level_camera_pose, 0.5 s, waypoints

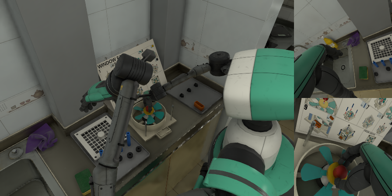R 11 846 827, 0 100 -1, -27 1 96, 32, tips 14 23 124, 24 69 125, 6 70 125, -10 43 56, -22 42 51. L -110 473 446, 0 100 0, 87 0 -49, 96, tips 15 12 123, 21 -106 124, 4 -106 125, -13 -107 122, -28 -104 102. Base. Camera 1719, 0 69 73, 100 -1 0
R503711457500600499473501596032t500500500i500500500m500500500r500500500l500500500 L473618361500600500587500451096t500500500i500500500m500500500r500500500l500500500 B500500500

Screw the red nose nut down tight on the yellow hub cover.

R503711457500600499403500526033i500501500m500502500r500498505l500499504 L473618362500600500587500451096
